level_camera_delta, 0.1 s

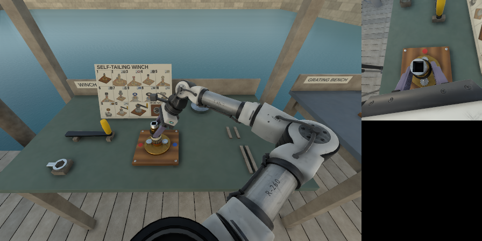R -108 454 434, -58 81 -12, -20 0 98, 46. Base. Camera 572, 0 68 74, 100 0 0

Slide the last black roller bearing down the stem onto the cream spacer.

R500513500499500498490
